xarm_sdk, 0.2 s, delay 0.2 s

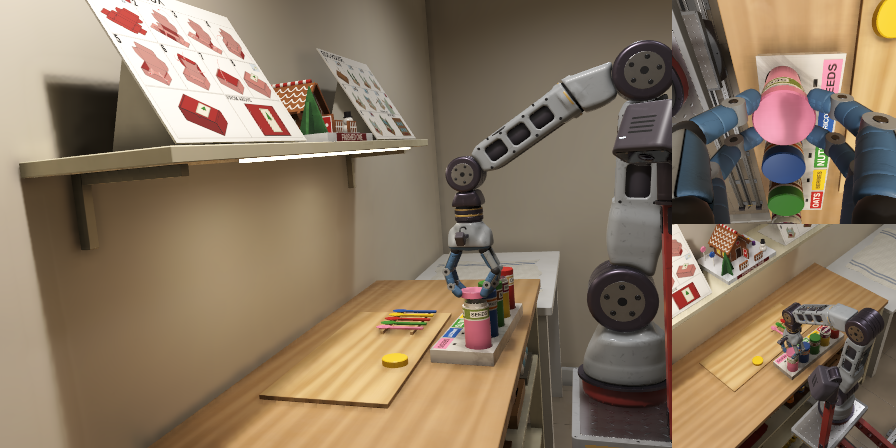R 598 -9 157, 0 1 -100, 100 -7 0, 37, tips 20 -26 146, 18 27 146, -18 27 146, -18 -27 146. Base. Camera 376 1289 467, 37 -92 -11, -93 -37 -9
arm.set_servo_cartesian([597.6, -9.2, 156.9, 179.9, -0.7, 86.1])
arm.set_gripper_position(248)
arm.move_thumb(19.5, -25.7, 145.6)
arm.move_index(18.4, 27.1, 145.8)
arm.move_middle(-18.4, 27.4, 145.8)
arm.move_ring(-18.4, -27.2, 145.7)
base.move(0.0, 0.0, 0.0)

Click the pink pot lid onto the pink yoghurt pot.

arm.set_servo_cartesian([595.3, -13.6, 153.7, 180.0, -0.2, 86.2])
arm.set_gripper_position(151)
arm.move_thumb(18.4, 4.5, 131.9)
arm.move_index(18.4, -15.0, 124.8)
arm.move_middle(-18.4, -15.3, 125.0)
arm.move_ring(-18.4, 14.9, 124.7)
